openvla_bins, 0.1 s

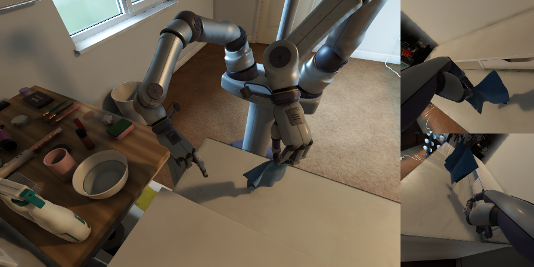R -41 109 668, 14 75 64, 66 41 -63, 0, tips 36 86 104, 29 124 133, 5 28 83, -11 25 77. L 210 66 522, 4 71 70, -27 -67 69, 0, tips 17 -41 137, 23 -57 138, 5 -56 139, -12 -53 134. Camera 1358, -5 -69 -73

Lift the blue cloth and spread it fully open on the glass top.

128 128 128 128 128 128 0 128 128 128 128 128 128 128 128 128 128 128 128 126 127 128 131 138 143 0 128 128 128 128 128 128 128 128 128 128 128 128
